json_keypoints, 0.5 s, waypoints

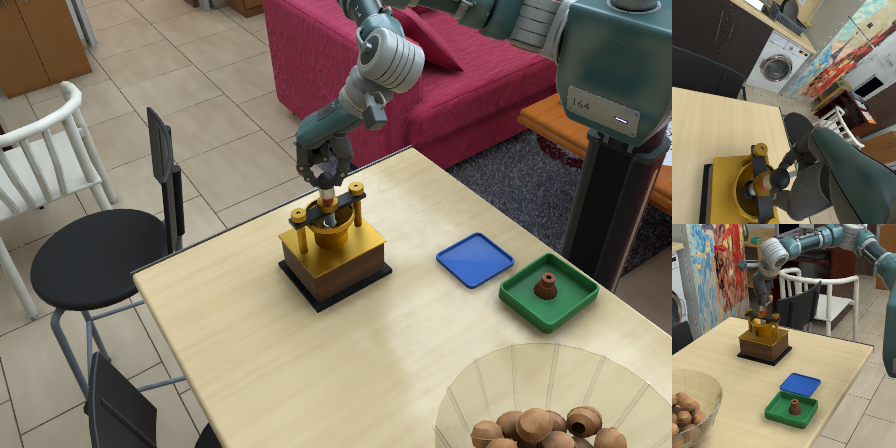R 567 -184 209, 0 0 -100, 70 -71 0, 10, tips 15 29 124, 16 63 125, 6 45 63, -10 42 56, -22 42 51. Camera 1013 424 796, -45 -59 -67, -76 65 -7
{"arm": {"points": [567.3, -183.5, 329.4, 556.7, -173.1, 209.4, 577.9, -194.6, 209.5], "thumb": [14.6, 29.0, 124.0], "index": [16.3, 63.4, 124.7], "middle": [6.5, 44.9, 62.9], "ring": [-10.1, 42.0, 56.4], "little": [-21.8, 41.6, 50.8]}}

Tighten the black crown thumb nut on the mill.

{"arm": {"points": [568.0, -183.3, 330.5, 564.7, -168.5, 210.4, 569.7, -199.8, 210.6], "thumb": [14.4, 27.6, 124.0], "index": [16.2, 64.8, 124.8], "middle": [6.5, 44.4, 63.2], "ring": [-10.6, 42.4, 56.0], "little": [-21.5, 41.6, 50.7]}}
